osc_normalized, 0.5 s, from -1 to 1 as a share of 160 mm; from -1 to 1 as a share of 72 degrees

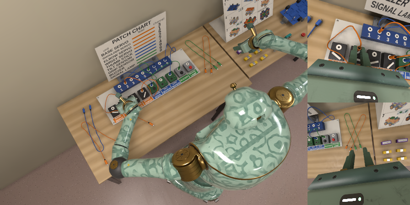R 416 -399 251, 49 4 -87, 7 -100 -1, 26. L 555 276 83, 65 0 -76, 0 -100 0, 11. Base. Camera 35 424 1412, 29 -21 -93, -55 -83 1

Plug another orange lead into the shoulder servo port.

[0.000, 0.000, 0.000, 0.000, 0.000, 0.000, 0.53, -0.004, -0.005, -0.115, 0.004, -0.015, 0.000, 1.00, 0.000, 0.000, 0.000]
